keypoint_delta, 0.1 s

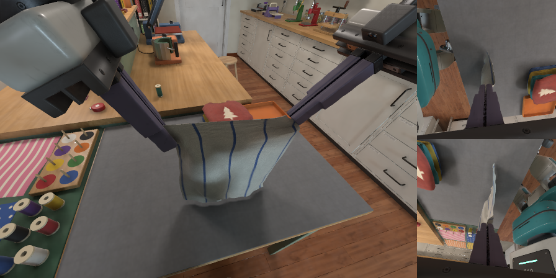R 159 166 222, -65 74 -17, 25 0 -97, 2. L -66 172 165, 33 94 9, -25 0 97, 2. Base. Head 0 46. Camera 1258, 0 72 70, 100 0 0

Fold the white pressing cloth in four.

R497513512501500496499500504 L497513512501500496499500504 B500500500 E500501
